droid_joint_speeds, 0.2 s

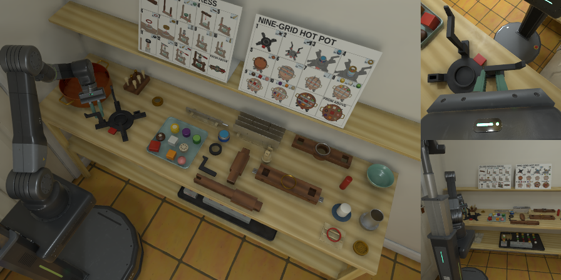R joints -25 54 79 -12 80 165, 501 83 76, -41 -41 -82, -71 71 0, 19. Torso joints 441. Base. Camera -99 -805 1336, 48 24 -85, 45 -89 0

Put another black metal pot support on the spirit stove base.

[0.00, 0.08, 0.01, 0.00, -0.09, 0.02, 1.00, 0.000, 0.000, 0.000, 0.00]
